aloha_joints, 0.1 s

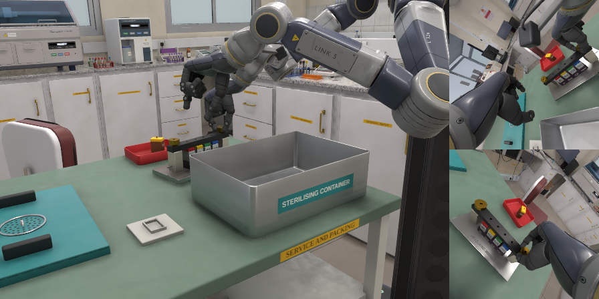R joints -12 56 -65 73 11 -103 93, 509 73 97, 2 1 -100, 89 -46 1, 7, tips 16 30 124, 16 59 125, 7 45 63, -10 43 56, -22 41 51. L joints 71 51 -68 102 62 -62 -31, 544 273 188, 37 5 -93, -72 65 -25, 32, tips 15 -14 124, 15 -80 125, 6 -44 74, -10 -40 66, -21 -39 59. Torso joints 674. Base. Camera 464 1079 347, 3 -95 -30, -100 -2 -3
[1.231, 0.893, -1.182, 1.784, 1.091, -1.081, -0.540, 0.34, 0.015, -0.014, 0.124, 0.015, -0.080, 0.125, 0.006, -0.044, 0.074, -0.010, -0.040, 0.066, -0.021, -0.039, 0.059, -0.206, 0.977, -1.131, 1.271, 0.191, -1.796, 1.620, 0.07, 0.016, 0.030, 0.124, 0.016, 0.059, 0.125, 0.007, 0.045, 0.063, -0.010, 0.043, 0.056, -0.022, 0.041, 0.051, 0.674, 0.000, 0.000, 0.000]

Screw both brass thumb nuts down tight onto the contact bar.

[1.232, 0.893, -1.183, 1.787, 1.090, -1.082, -0.538, 0.34, 0.015, -0.014, 0.124, 0.015, -0.079, 0.125, 0.006, -0.044, 0.074, -0.010, -0.040, 0.065, -0.021, -0.039, 0.059, -0.194, 0.972, -1.131, 1.288, 0.204, -1.815, 1.600, 0.06, 0.016, 0.029, 0.124, 0.016, 0.060, 0.125, 0.007, 0.045, 0.063, -0.010, 0.043, 0.056, -0.021, 0.041, 0.051, 0.674, 0.000, 0.000, 0.000]
